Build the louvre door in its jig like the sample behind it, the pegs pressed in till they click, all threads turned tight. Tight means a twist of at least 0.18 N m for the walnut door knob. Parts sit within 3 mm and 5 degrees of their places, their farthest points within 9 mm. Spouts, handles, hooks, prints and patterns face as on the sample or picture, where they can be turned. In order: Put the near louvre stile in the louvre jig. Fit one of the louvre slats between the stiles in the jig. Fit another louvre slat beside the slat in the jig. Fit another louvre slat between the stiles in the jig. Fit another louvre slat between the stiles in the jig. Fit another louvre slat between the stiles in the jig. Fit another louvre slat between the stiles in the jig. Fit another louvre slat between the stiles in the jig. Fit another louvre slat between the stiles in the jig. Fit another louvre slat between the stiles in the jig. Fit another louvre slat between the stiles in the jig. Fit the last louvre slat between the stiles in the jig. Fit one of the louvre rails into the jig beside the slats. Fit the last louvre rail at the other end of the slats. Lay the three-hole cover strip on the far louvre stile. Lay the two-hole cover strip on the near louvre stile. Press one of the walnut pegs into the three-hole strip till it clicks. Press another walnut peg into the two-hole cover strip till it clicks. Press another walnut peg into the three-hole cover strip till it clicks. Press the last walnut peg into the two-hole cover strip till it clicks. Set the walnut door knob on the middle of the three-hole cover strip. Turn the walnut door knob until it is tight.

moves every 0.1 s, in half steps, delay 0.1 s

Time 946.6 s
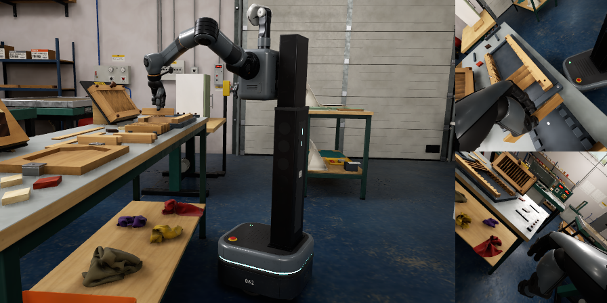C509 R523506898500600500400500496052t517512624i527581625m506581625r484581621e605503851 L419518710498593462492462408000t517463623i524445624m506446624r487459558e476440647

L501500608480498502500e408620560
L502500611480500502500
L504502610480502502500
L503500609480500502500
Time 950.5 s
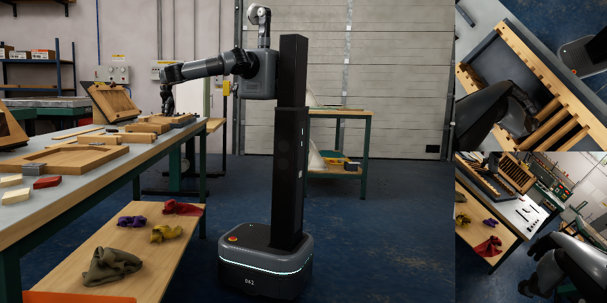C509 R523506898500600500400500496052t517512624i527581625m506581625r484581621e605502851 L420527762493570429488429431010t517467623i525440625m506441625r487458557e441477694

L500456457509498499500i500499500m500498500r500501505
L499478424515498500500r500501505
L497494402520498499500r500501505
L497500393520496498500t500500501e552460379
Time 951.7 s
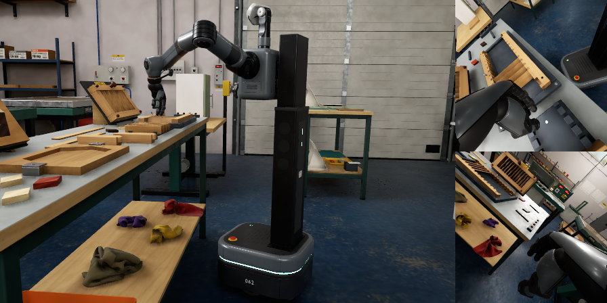C509 R523506898500600500400500496052t517512624i527581625m506581625r484581621e605502851 L419522704497593463490463407014t517468624i525438625m506437625r487459567e477439647

L495500403518496499500
L498504417516498498500
L499518439512498498500
L498530462507500499500
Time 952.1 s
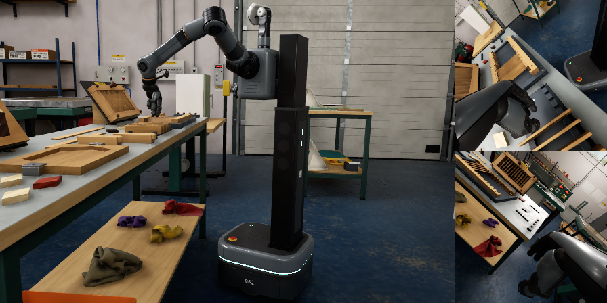C509 R523506898500600500400500496052t517512624i527581625m506581625r484581621e605502851 L418522685498597476493476403014t517468624i525438625m506437625r487459567e486427648

L499538482
L500538496500500500500
L500532500
L501524503
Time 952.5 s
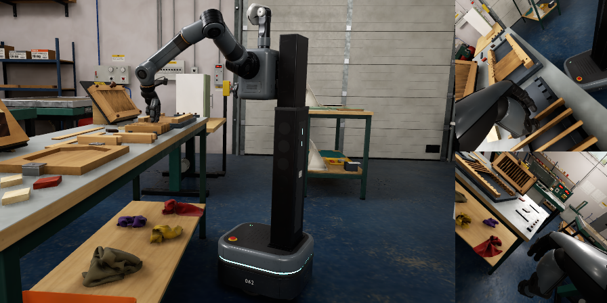C509 R523506898500600500400500496052t517512624i527581625m506581625r484581621e605502851 L418530681498598478493478403014t517468624i525438625m506437625r487459567e485429647

L502512501
hold
hold
Lt500496500i500502500m500503500
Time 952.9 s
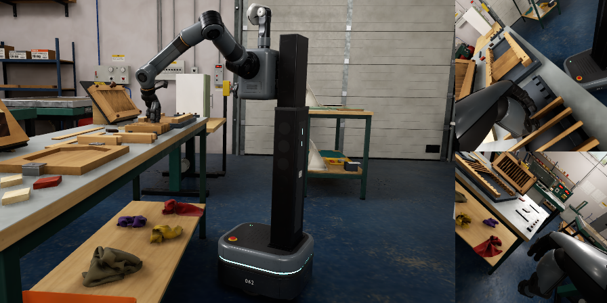C509 R523506898500600500400500496052t517512624i527581625m506581625r484581621e605502851 L418533681498597478493478403014t517468624i525438625m506437625r487459567e484431647

Lt500494500i500505500m500505500
Lt500494500m500505500
Lt500494500i500505500m500506500
Lt500499500i500505500m500506500
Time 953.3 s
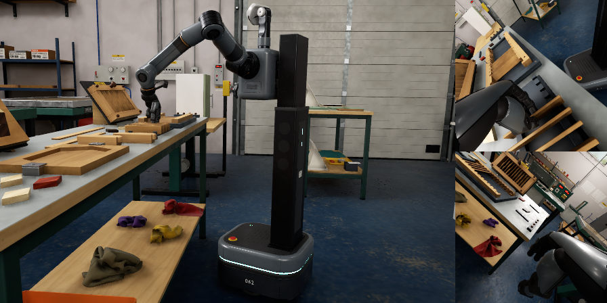C509 R523506898500600500400500496052t517512624i527581625m506581625r484581621e605502851 L418533681498597478493478403005t517464624i524442625m506442625r487459567e484431647

Lt500500499i500505500m500506500
Lt501492497i500502499m500503498
Lt502480493i500505497m500506496r500500498
Lt504470489i499509496m500509494r500500497
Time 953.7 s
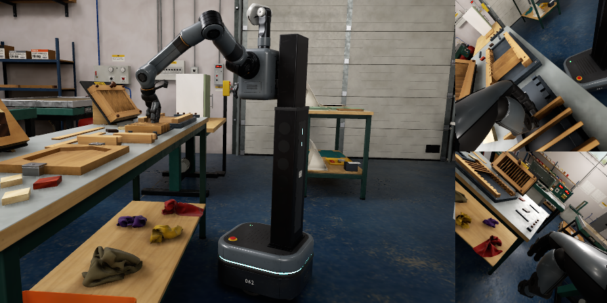C509 R523506898500600500400500496052t517512624i527581625m506581625r484581621e605502851 L418533681498597478493478403003t516464624i524445625m506445625r487459567e484431647

Lt504471488i499511495m500511493
L500498500i499512495m500512493r500500497
L499486502t504474488r500500497
L499472502
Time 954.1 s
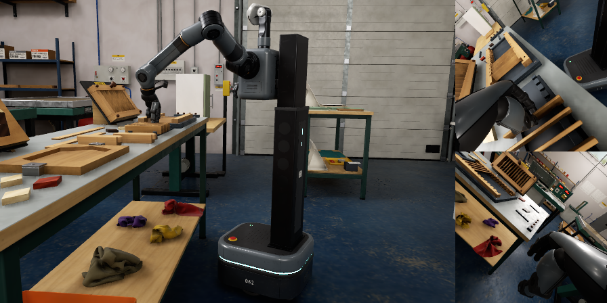C509 R523506898500600500400500496052t517512624i527581625m506581625r484581621e605502851 L418533681498597478493478403000t516461624i524444624m506444625r487459563e484431647

L502454501r500500497
L503442503
L502448522496500500500
L501462546491500501500t504475489i499513494r500499497
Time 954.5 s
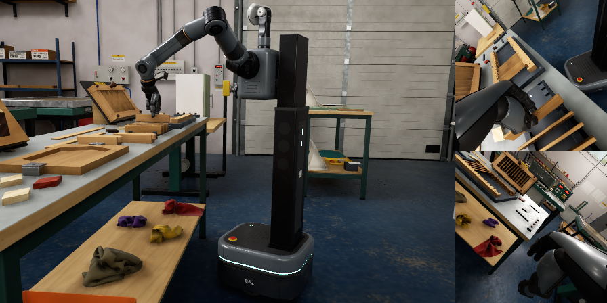C509 R523506898500600500400500496052t517512624i527581625m506581625r484581621e605502851 L418522682498597477493477403000t516461623i524444625m506444624r487459560e487427648

L499478575487502501500
L502492596485502500500
L504500606483502499500
L503502607482502501500r500499499
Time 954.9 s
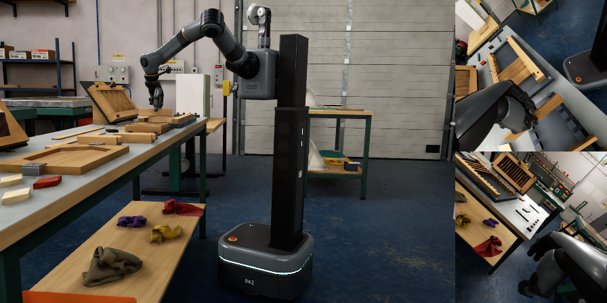C509 R523506898500600500400500496052t517512624i527581625m506581625r484581621e605502851 L419518699498594467492467406000t516460623i524444624m506444624r487458557e484429648

L503502607482500501500
L501500607482500501500e416620520
L501500608482500501500
L502500611481500503500
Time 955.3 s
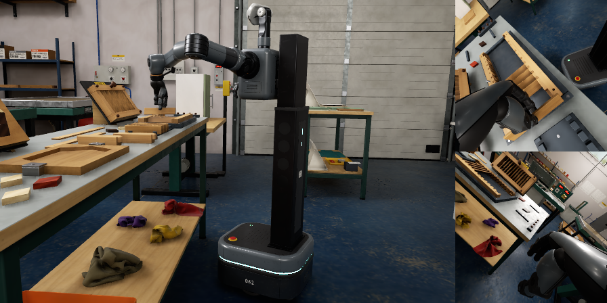C509 R523506897500600500400500496052t517512624i527581625m506581625r484581621e605502851 L419518722497589455491454411000t516460623i524444624m506444624r486457556e468451649

L504502610481502503500
L505500608484502502500
L505500608482502501500
L504502606482502501500
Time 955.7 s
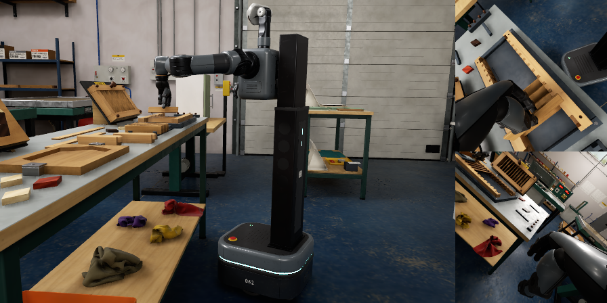C509 R523506898500600500400500496052t517512624i527581625m506581625r484581621e605502851 L420518745496582443491443419000t516460623i524444624m506444624r486457556e450470667

L504506601484502502500
L504512590487502501500
L503518572488502502500
L503522555491502501500
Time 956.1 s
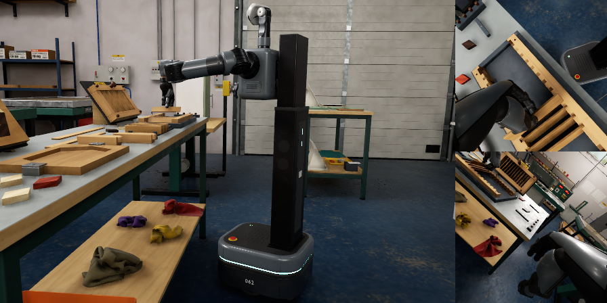C509 R523506898500600500400500496052t517512624i527581625m506581625r484581621e605502851 L421520766495574433491433427000t516460623i524444624m506444624r486457556e441475693

L502518538496500500500
L501512524497500501500
L500506511
hold
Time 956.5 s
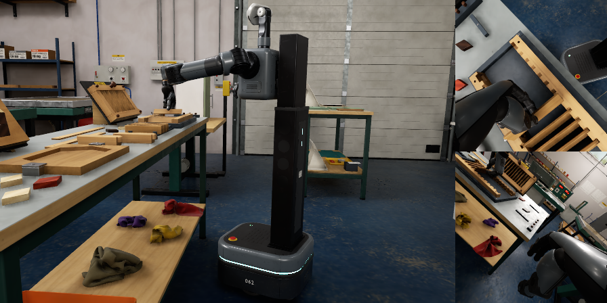C509 R523506898500600500400500496052t517512624i527581625m506581625r484581621e605502851 L421523773494571430491430430000t516460623i524444624m506444624r486457556e440477704

hold
hold
hold
L500506500498502504500
